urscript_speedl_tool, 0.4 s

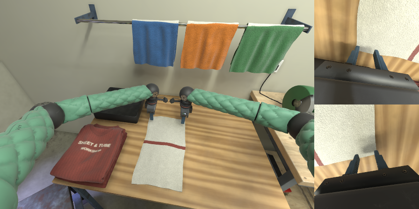R 170 705 646, 0 100 0, 15 0 99, 44. L -33 704 677, 0 100 0, -15 0 -99, 42. Base. Head 0 41. Camera 1532, 0 66 75, 100 0 0

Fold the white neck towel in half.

speedl(in_tool([0.000, 0.011, 0.050, 0.01, 0.00, 0.00]), a=5) # right
rq_move(152) # right
speedl(in_tool([0.000, -0.011, 0.050, 0.00, 0.00, 0.00]), a=5) # left
rq_move(157) # left
set_base([0.000, 0.000, 0.000])
set_head([0.00, 0.00])
